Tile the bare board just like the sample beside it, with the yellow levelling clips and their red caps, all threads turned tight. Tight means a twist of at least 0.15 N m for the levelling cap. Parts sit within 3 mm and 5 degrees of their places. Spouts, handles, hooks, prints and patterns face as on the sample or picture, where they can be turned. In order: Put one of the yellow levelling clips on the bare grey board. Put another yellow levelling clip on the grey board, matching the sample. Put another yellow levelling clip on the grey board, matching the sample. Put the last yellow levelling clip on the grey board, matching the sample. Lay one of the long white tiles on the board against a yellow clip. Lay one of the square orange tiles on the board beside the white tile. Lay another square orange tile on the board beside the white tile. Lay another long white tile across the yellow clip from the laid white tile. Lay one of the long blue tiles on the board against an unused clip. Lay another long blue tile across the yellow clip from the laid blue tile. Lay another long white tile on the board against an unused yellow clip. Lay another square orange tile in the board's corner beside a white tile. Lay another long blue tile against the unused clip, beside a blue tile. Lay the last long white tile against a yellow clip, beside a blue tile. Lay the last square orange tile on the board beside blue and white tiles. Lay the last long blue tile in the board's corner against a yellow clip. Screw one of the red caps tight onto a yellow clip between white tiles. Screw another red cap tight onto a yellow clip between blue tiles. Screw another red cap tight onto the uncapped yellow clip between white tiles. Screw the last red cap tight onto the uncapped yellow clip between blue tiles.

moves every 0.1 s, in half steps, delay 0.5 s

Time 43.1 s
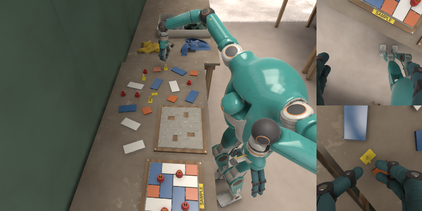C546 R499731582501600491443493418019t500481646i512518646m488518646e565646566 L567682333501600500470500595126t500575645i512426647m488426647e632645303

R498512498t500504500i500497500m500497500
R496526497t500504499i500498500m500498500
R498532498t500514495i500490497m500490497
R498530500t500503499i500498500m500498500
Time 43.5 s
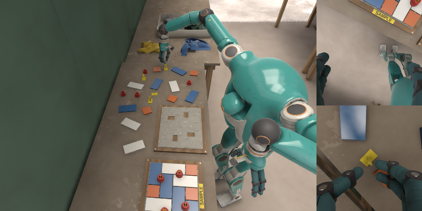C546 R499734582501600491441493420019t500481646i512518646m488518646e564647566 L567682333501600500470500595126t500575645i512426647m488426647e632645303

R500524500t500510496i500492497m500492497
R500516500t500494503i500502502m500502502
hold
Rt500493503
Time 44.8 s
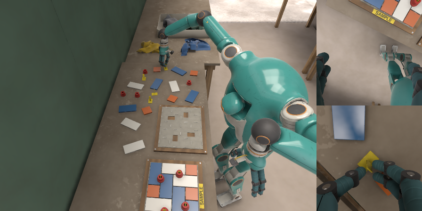C546 R498742581501600491441493420007t500487646i512512647m488512647e561650566 L567682333501600500470500595126t500575645i512426647m488426647e632645303

Rt500506497i500494497
Ri500495498
R500498498m500497499
R501486494500498500500
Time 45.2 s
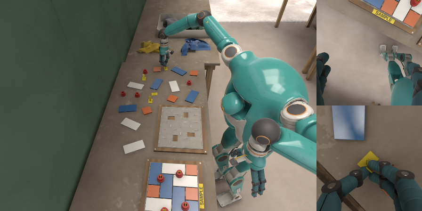C546 R498742581501600491441493420000t500493646i512506647m488505647e561650566 L567682333501600500470500595126t500575645i512426647m488426647e632645303

R502472486500496500500
R507470461500490498500
R514476436502484498500
R517482413502480498500
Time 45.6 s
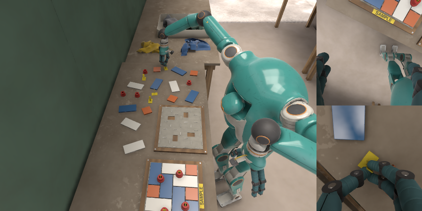C546 R498742581501600491441493420000t500494645i512505646m488503645e561650566 L567682333501600500470500595126t500575645i512426647m488426647e632645303

R520488401502478498500
R521494396502476498500
R521496395502476500500
R521498395502476500500
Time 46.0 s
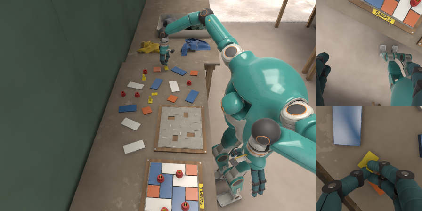C546 R499737575502600491445494417000t500494645i512505646m488503645e564647566 L567682333501600500470500595126t500575645i512426647m488426647e632645303

R523500394502476498500
R523500392500476498500
R521500393500476498500
R521500395502476498500
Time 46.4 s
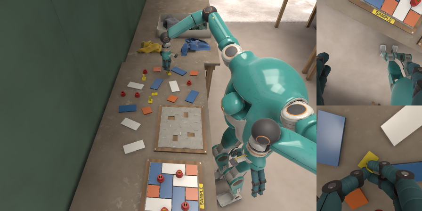C546 R504735554504600494460496408000t500494645i512505646m488503645e568644566 L567682333501600500470500595126t500575645i512426647m488426647e632645303

R521500395502478500500
R521500395502478500500
R521500393502476500500e434524472
R521500393502476500500e425522463
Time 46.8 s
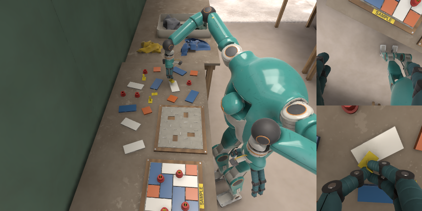C546 R509734531506600496477498403000t500494645i512505646m488503645e566644566 L567682333501600500470500595126t500575645i512426647m488426647e632645303

R521500395502476500500e421522454
R523502394502476498500
R521500395502476500500
R523502394502476500500
